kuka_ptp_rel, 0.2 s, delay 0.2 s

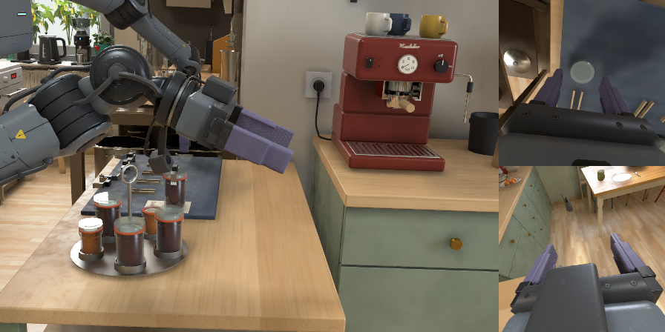R joints -8 22 -6 134 11 -59 16, 526 -291 1134, 93 -9 -36, -10 -100 1, 94. L joints 67 69 -126 36 -42 36 -103, 309 786 859, 0 0 -100, 0 -100 0, 63. Torso joints 514. Base. Camera 472 -960 1302, 2 96 -28, 100 -1 4

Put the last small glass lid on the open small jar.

L: PTP_REL {A1 -3.41, A2 -2.12, A3 0.40, A4 -3.32, A5 2.38, A6 2.13, A7 1.60}
